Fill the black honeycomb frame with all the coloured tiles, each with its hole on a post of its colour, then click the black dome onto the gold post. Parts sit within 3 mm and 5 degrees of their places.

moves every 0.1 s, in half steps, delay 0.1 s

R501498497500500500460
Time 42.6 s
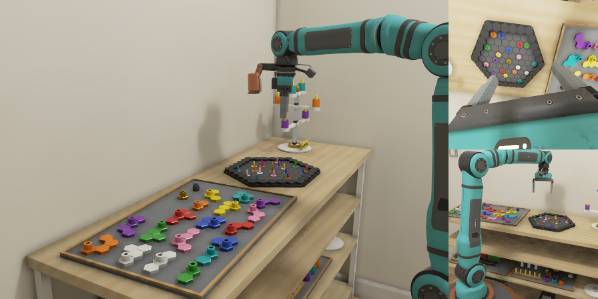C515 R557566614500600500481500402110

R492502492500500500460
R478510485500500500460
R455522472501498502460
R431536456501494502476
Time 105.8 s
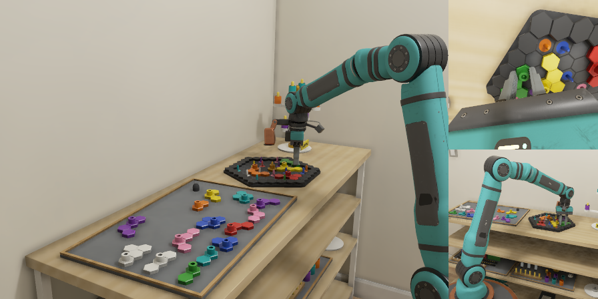C515 R575620650500600500482500402025

R495452489
R485452470501500502510
R469454444
R455464417500502500500
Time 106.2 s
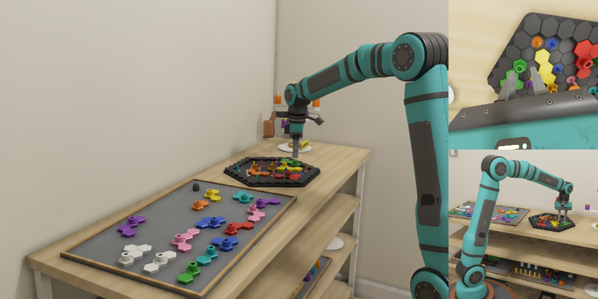C515 R573611647499600500482500402035

R447478403
R442490397500504500500
R442496397500506500500
R441500395
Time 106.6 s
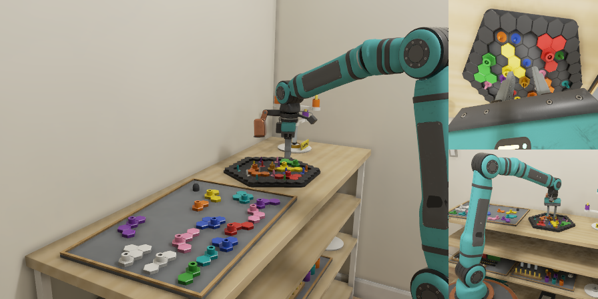C515 R562608629500600500480500402035

R441500395498506501500
R441500395
R444498396499506503500
R442498397501506502500
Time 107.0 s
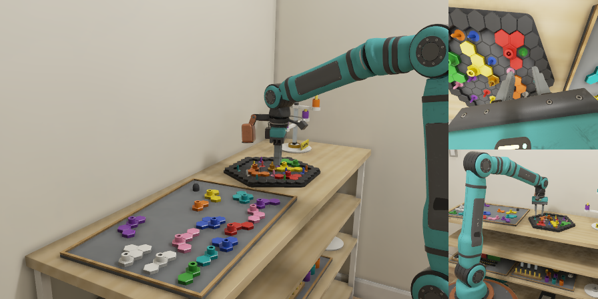C515 R551608609500600500476500403035

R442496397
R441494395498504501500
R442494397498506501500
R442492397
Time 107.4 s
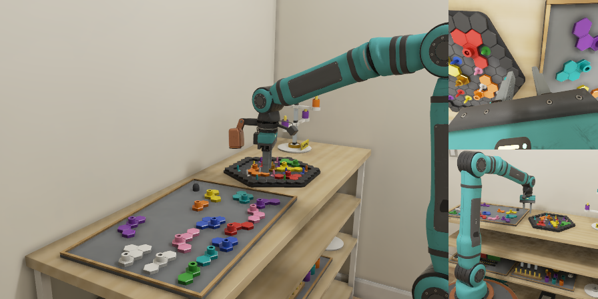C515 R539608590500600500473500404035

R441492395500504500500
R442496397498504501500
R444500402
R452506416
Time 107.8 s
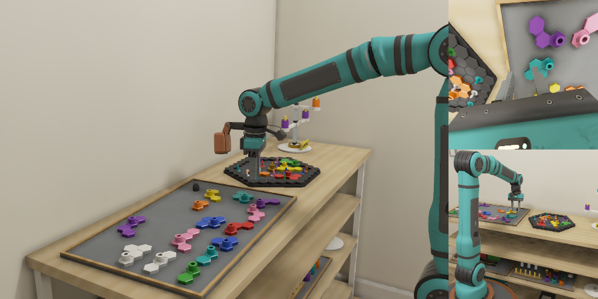C515 R528608570501600500470500405035

R466512436
R479514461
R490510482
R497504493
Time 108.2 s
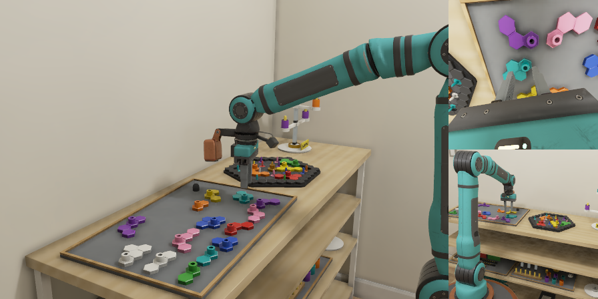C515 R522610560500600500470500405035

hold
hold
hold
R500508500
R499520498
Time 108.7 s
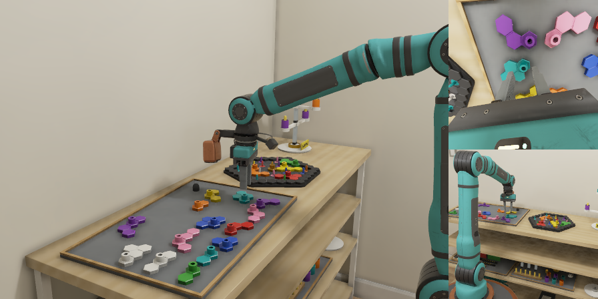C515 R521611559500600500470500405035

R499532498
R499536498
R500532500
R502524499
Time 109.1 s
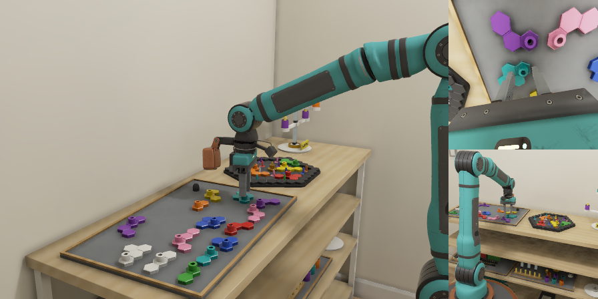C515 R521617559500600500470500405035

R502514499
R501508497
hold
R502500499
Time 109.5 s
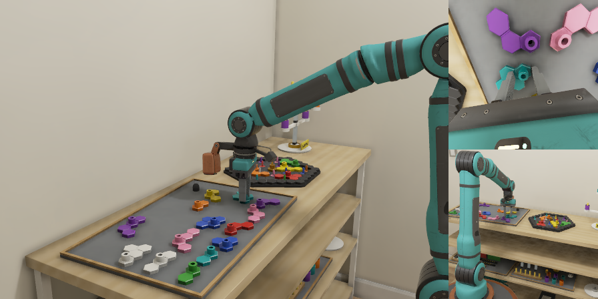C515 R521620559500600500470500405035

R502498499501500502464
hold
hold
hold
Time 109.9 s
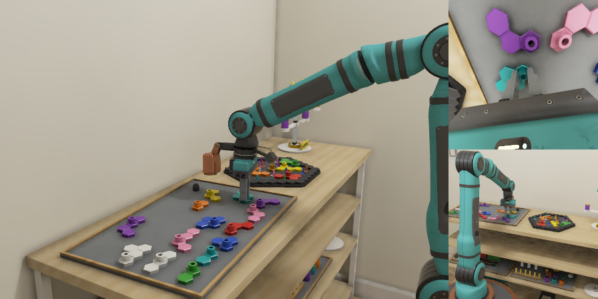C515 R521620559499600500470500405018

R502496499
R502490499
R502480499
R502464499
R502452499
R501448497
